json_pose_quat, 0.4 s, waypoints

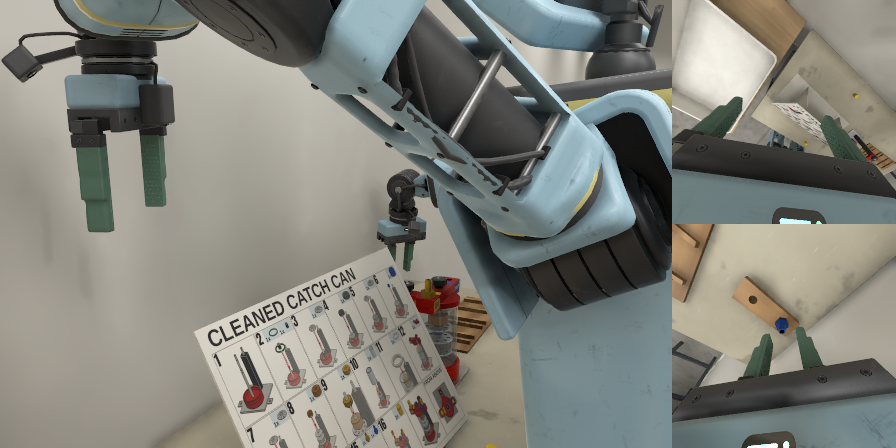R 516 -562 90, 10 -8 -99, 58 81 0, 34. L 402 356 411, 0 0 -100, 40 -92 0, 110. Base. Camera -50 755 515, 48 -85 -21, -87 -49 -2
{"right": {"position": [0.516, -0.562, 0.090], "rotation": [0.060, 0.305, 0.950, -0.022], "gripper": 0.034}, "left": {"position": [0.402, 0.356, 0.411], "rotation": [0.001, -0.979, -0.202, -0.002], "gripper": 0.110}, "base": [0.000, 0.000, 0.000]}

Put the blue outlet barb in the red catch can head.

{"right": {"position": [0.524, -0.573, 0.076], "rotation": [0.065, 0.259, 0.964, -0.018]}}
